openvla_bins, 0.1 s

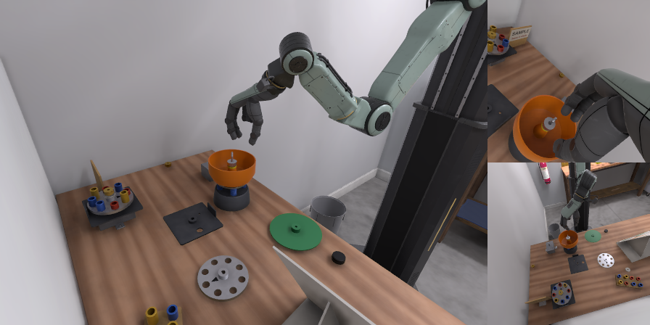R 1 -76 745, -5 88 48, -74 -35 57, 40, tips 19 27 149, 31 85 150, 8 86 149, -13 49 80. Base. Camera 1401, 3 -88 -48

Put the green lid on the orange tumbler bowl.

139 137 123 128 128 129 88 128 128 128 128 128 128 128 128 128 128 128 128 128 128 128
